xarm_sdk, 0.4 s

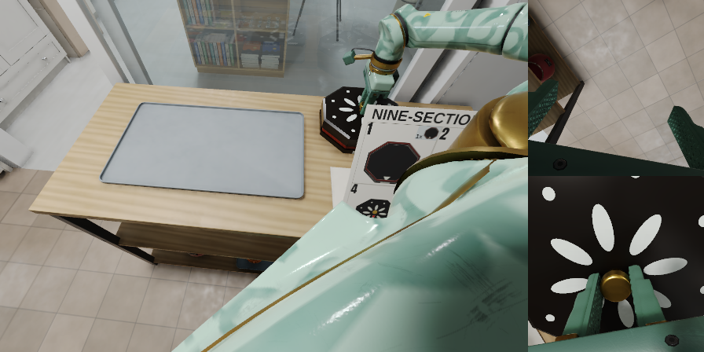R 350 -613 82, -1 1 -100, 69 -73 -2, 27. L 342 384 121, 0 0 -100, 0 100 0, 110. Base. Camera 139 -45 549, 40 -34 -85, -65 -76 0
right.set_servo_cartesian([350.1, -612.9, 82.0, -179.1, 0.3, 43.3])
right.set_gripper_position(207)
left.set_servo_cartesian([342.1, 383.6, 120.7, 180.0, 0.0, 180.0])
left.set_gripper_position(850)
base.move(0.0, 0.0, 0.0)

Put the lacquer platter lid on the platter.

right.set_servo_cartesian([350.7, -612.9, 72.6, -179.2, 0.2, 43.3])
right.set_gripper_position(123)
left.set_servo_cartesian([342.1, 383.9, 120.5, 180.0, 0.0, 180.0])
base.move(-0.1, -0.2, 0.0)
